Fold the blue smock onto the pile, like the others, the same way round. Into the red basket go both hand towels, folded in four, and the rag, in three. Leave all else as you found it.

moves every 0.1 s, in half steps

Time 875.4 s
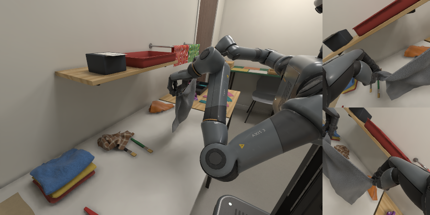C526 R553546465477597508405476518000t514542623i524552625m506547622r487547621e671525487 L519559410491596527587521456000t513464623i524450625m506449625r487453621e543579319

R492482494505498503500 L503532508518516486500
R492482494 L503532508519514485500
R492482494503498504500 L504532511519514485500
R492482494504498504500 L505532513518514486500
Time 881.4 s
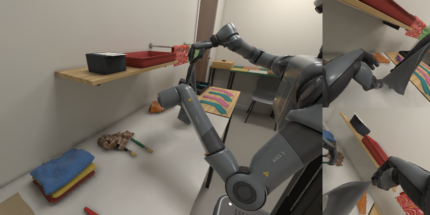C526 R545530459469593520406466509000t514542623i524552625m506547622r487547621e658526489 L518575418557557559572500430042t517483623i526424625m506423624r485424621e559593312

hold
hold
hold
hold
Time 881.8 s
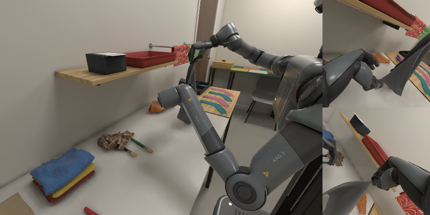C526 R545530459469593520406466509000t514542623i524552625m506547622r487547621e658526489 L518575418557557559572500430042t517483623i526424625m506423624r485424621e559593312

hold
hold
hold
hold
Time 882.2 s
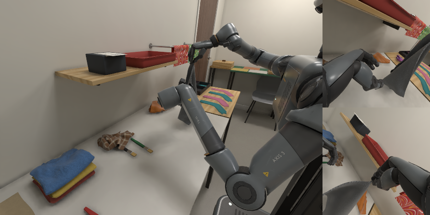C526 R545530459469593520406466509000t514542623i524552625m506547622r487547621e658526489 L518575418557557559572500430042t517483623i526424625m506423624r485424621e559593312

hold
hold
hold
hold
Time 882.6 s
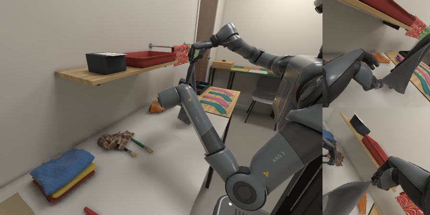C526 R545530459469593520406466509000t514542623i524552625m506547622r487547621e658526489 L518575418557557559572500430042t517483623i526424625m506423624r485424621e559593312

hold
hold
hold
hold
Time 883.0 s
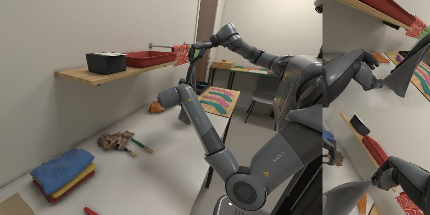C526 R545530459469593520406466509000t514542623i524552625m506547622r487547621e658526489 L518575418557557559572500430042t517483623i526424625m506423624r485424621e559593312

hold
hold
hold
hold
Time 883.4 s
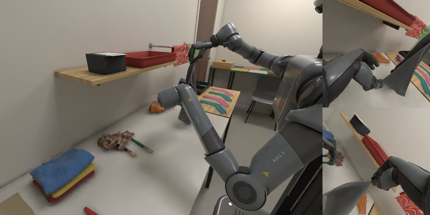C526 R545530459469593520406466509000t514542623i524552625m506547622r487547621e658526489 L518575418557557559572500430042t517483623i526424625m506423624r485424621e559593312

hold
hold
hold
hold
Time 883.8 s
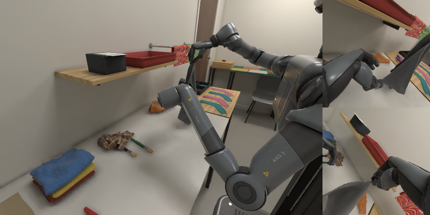C526 R545530459469593520406466509000t514542623i524552625m506547622r487547621e658526489 L518575418557557559572500430042t517483623i526424625m506423624r485424621e559593312

hold
hold
hold
hold
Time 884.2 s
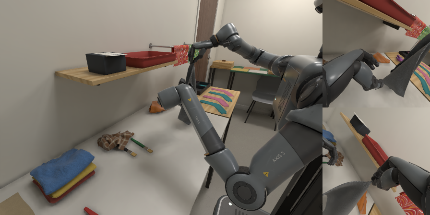C526 R545530459469593520406466509000t514542623i524552625m506547622r487547621e658526489 L518575418557557559572500430042t517483623i526424625m506423624r485424621e559593312

hold
hold
hold
hold
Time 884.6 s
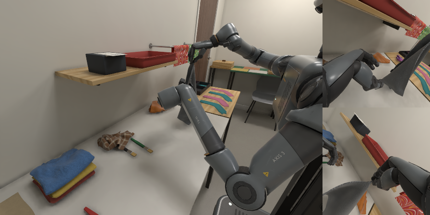C526 R545530459469593520406466509000t514542623i524552625m506547622r487547621e658526489 L518575418557557559572500430042t517483623i526424625m506423624r485424621e559593312

hold
hold
hold
R496498498500504500500 L495500493500496500500
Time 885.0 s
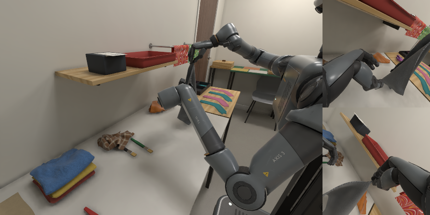C526 R545530459469593520406466509000t514542623i524552625m506547622r487547621e658526489 L518575418557557559572500430042t517483623i526424625m506423624r485424621e559593312

R491496496499510502500 L490500484500490500500
R482492491501516503500 L483500476500482500500
R478490487501520503500 L481502471500478500500
R478490487501522503500 L479502470501478498500
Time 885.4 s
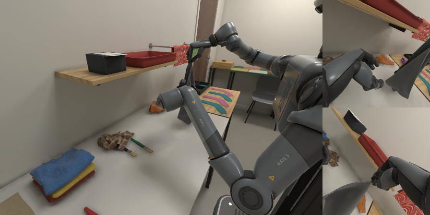C526 R541528458470592523408465519000t514542623i524552625m506547622r487547621e650527489 L514575414550557565579500439042t517483623i526424625m506423624r485424621e562594309

R477490489501522503500 L482502473503478499500
R477490489499522502500 L486504480502476501500
R478490489499522502500 L488504483500476500500
R478490489502522501500 L493504488501478498500
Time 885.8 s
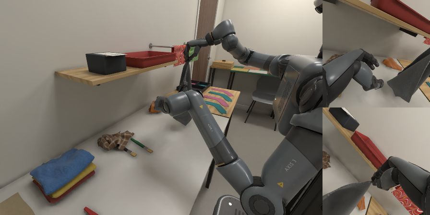C526 R537526456473592528413464534000t514542623i524552625m506547622r487547621e637526488 L510576409538556573589500454042t517483623i526424625m506423624r485424621e568597306

R477490489502522501500 L496504494501476498500
R477492489501522503500 L498504499502476501500
R477490489501522503500 L500506500502478501500
R477490489501524503500 L501508503503478499500
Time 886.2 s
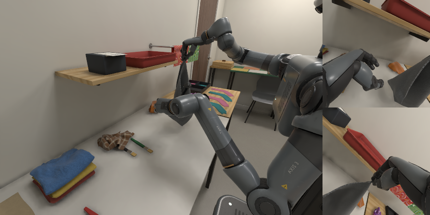C526 R532524454477592533420463548000t514542623i524552625m506547622r487547621e626524484 L509577409525555580595500470042t517483623i526424625m506423624r485424621e574600307

R477490489501522503500e452478474 L503510504503476499500
R477492489501522503500 L503510504503476499500
R477490489501522503500 L504510504504478500500
R477492489499522502500e460476472 L505510507504478500500
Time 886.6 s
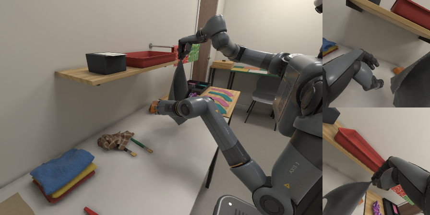C526 R527522451481591537430461560000t514542623i524552625m506548622r487547621e615520478 L509579409511553584599500487042t517483623i526424625m506423624r485424621e583603311

R477490489499522502500e468462471 L505512509503476499500e530510512
R477490489501522503500e470456470 L505514512503476499500e519504503
R477490489501520503500e471458468 L508514511502478501500e516502499
R482492491502516501500e477468473 L508512511502482501500e514502503
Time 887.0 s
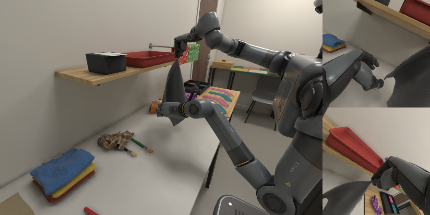C526 R522520449486591539442460571000t514542623i524552625m506548622r487547621e609512471 L510582412497551586600500504042t517483623i526424625m506423624r485424621e588605313

R487494494500512500500e484476479 L506506510502488501500e509502504
L504504506e504502502
R498498499499502502500 L501502503500498500500
L500500500
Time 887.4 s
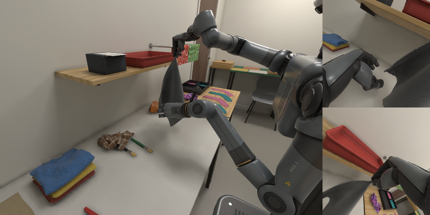C526 R520520448488591540446460574000t514542623i524552625m506548622r487547621e607509469 L510583413491550586600500510042t517483623i526424625m506423624r485424621e589605314

hold
hold
hold
hold
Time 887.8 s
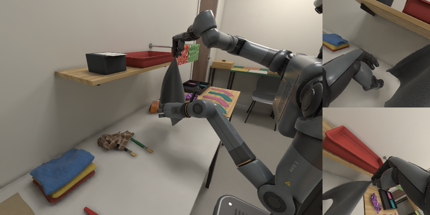C526 R520520448488591540446460574000t514542623i524552625m506548622r487547621e607509469 L510583413491550586600500510042t517483623i526424625m506423624r485424621e589605314

hold
hold
hold
hold
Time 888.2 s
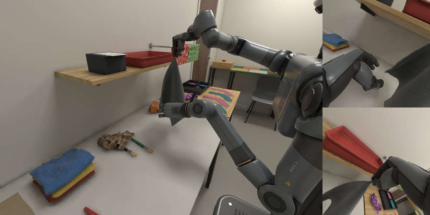C526 R520520448488591540446460574000t514542623i524552625m506548622r487547621e607509469 L510583413491550586600500510042t517483623i526424625m506423624r485424621e589605314

hold
hold
hold
hold
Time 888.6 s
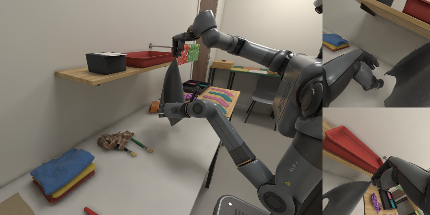C526 R520520448488591540446460574000t514542623i524552625m506548622r487547621e607509469 L510583413491550586600500510042t517483623i526424625m506423624r485424621e589605314

hold
hold
hold
hold
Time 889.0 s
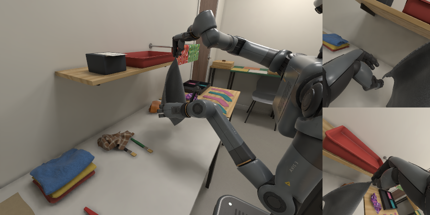C526 R520520448488591540446460574000t514542623i524552625m506548622r487547621e607509469 L510583413491550586600500510042t517483623i526424625m506423624r485424621e589605314

hold
hold
hold
hold
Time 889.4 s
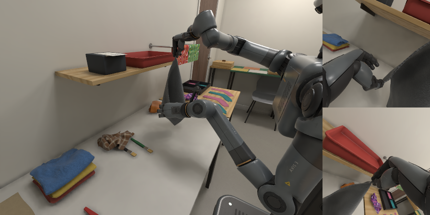C526 R520520448488591540446460574000t514542623i524552625m506548622r487547621e607509469 L510583413491550586600500510042t517483623i526424625m506423624r485424621e589605314

hold
hold
hold
hold
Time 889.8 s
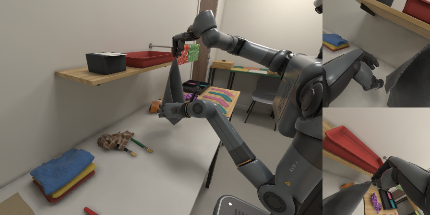C526 R520520448488591540446460574000t514542623i524552625m506548622r487547621e607509469 L510583413491550586600500510042t517483623i526424625m506423624r485424621e589605314

hold
hold
hold
hold
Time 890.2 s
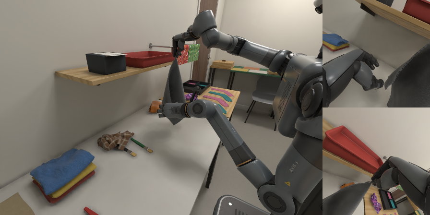C526 R520520448488591540446460574000t514542623i524552625m506548622r487547621e607509469 L510583413491550586600500510042t517483623i526424625m506423624r485424621e589605314

hold
hold
hold
hold
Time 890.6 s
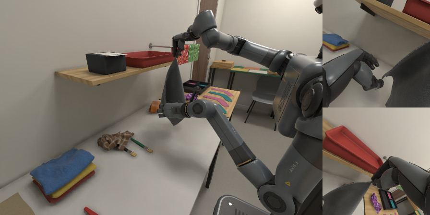C526 R520520448488591540446460574000t514542623i524552625m506548622r487547621e607509469 L510583413491550586600500510042t517483623i526424625m506423624r485424621e589605314

hold
hold
hold
hold
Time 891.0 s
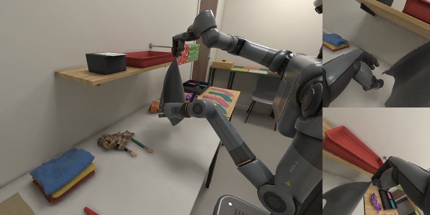C526 R520520448488591540446460574000t514542623i524552625m506548622r487547621e607509469 L510583413491550586600500510042t517483623i526424625m506423624r485424621e589605314

hold
hold
hold
hold
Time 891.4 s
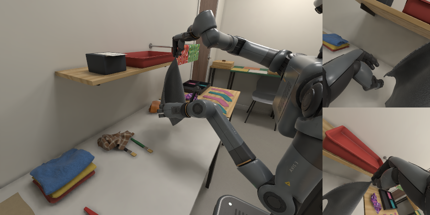C526 R520520448488591540446460574000t514542623i524552625m506548622r487547621e607509469 L510583413491550586600500510042t517483623i526424625m506423624r485424621e589605314

hold
hold
hold
hold
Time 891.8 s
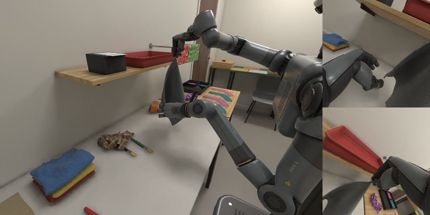C526 R520520448488591540446460574000t514542623i524552625m506548622r487547621e607509469 L510583413491550586600500510042t517483623i526424625m506423624r485424621e589605314

hold
hold
hold
hold
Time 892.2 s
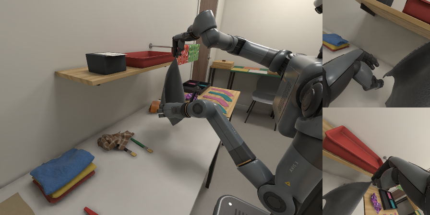C526 R520520448488591540446460574000t514542623i524552625m506548622r487547621e607509469 L510583413491550586600500510042t517483623i526424625m506423624r485424621e589605314

hold
hold
hold
hold
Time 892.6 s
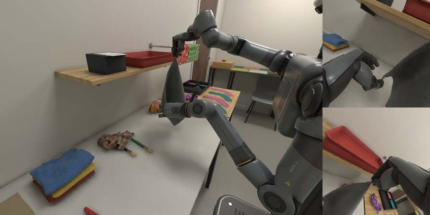C526 R520520448488591540446460574000t514542623i524552625m506548622r487547621e607509469 L510583413491550586600500510042t517483623i526424625m506423624r485424621e589605314

hold
hold
hold
hold
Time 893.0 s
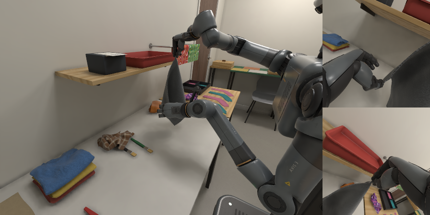C526 R520520448488591540446460574000t514542623i524552625m506548622r487547621e607509469 L510583413491550586600500510042t517483623i526424625m506423624r485424621e589605314

hold
hold
hold
hold
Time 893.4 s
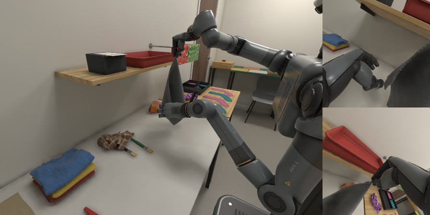C526 R520520448488591540446460574000t514542623i524552625m506548622r487547621e607509469 L510583413491550586600500510042t517483623i526424625m506423624r485424621e589605314

hold
hold
hold
hold
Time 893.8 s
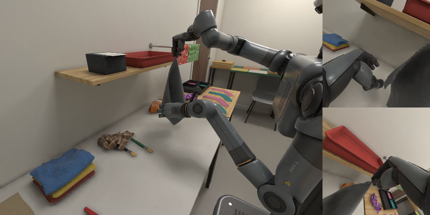C526 R520520448488591540446460574000t514542623i524552625m506548622r487547621e607509469 L510583413491550586600500510042t517483623i526424625m506423624r485424621e589605314

hold
hold
hold
hold
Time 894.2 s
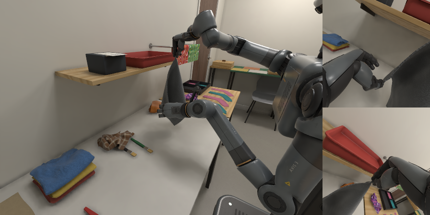C526 R520520448488591540446460574000t514542623i524552625m506548622r487547621e607509469 L510583413491550586600500510042t517483623i526424625m506423624r485424621e589605314

hold
hold
hold
hold
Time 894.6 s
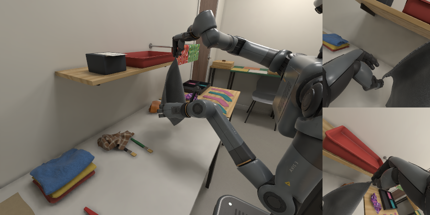C526 R520520448488591540446460574000t514542623i524552625m506548622r487547621e607509469 L510583413491550586600500510042t517483623i526424625m506423624r485424621e589605314

hold
hold
hold
hold
